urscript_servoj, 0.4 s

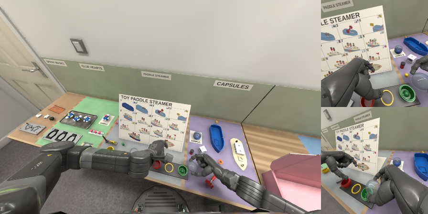R joints -38 62 -17 132 5 -14 90, 234 -162 89, 5 75 -67, 100 -7 0, 29, tips 15 16 125, 15 74 125, 6 45 63, -10 42 56, -22 42 51. L joints 47 31 -94 128 4 -75 108, 292 -35 96, -3 -44 -90, -100 6 0, 40, tips 15 -9 124, 15 -84 125, 7 -44 74, -10 -41 66, -21 -39 60. Torso joints 383. Base. Head -1 46. Camera 70 -2 677, 70 -1 -72, -1 -100 0
servoj([-0.6677, 1.0751, -0.3006, 2.3083, 0.0949, -0.2391, 1.5639]) # right
rq_move(177) # right
set_thumb([0.015, 0.016, 0.125]) # right
set_index([0.015, 0.074, 0.125]) # right
set_middle([0.006, 0.045, 0.063]) # right
set_ring([-0.010, 0.042, 0.056]) # right
set_little([-0.022, 0.042, 0.051]) # right
servoj([0.8196, 0.5340, -1.6442, 2.2408, 0.0730, -1.3022, 1.8822]) # left
rq_move(149) # left
set_thumb([0.015, -0.009, 0.124]) # left
set_index([0.015, -0.084, 0.125]) # left
set_middle([0.007, -0.044, 0.074]) # left
set_ring([-0.010, -0.041, 0.066]) # left
set_little([-0.021, -0.039, 0.060]) # left
set_torso([0.383])
set_base([0.000, 0.000, 0.0000])
set_head([-0.0110, 0.8011])

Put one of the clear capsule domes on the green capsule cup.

servoj([-0.5723, 0.9661, -0.4274, 2.2816, 0.0626, -0.2994, 1.5011]) # right
rq_move(218) # right
set_thumb([0.015, 0.028, 0.123]) # right
set_index([0.016, 0.062, 0.123]) # right
set_middle([0.006, 0.045, 0.062]) # right
set_ring([-0.011, 0.042, 0.057]) # right
set_index([0.015, -0.083, 0.125]) # left
set_base([0.000, 0.000, 0.0001])
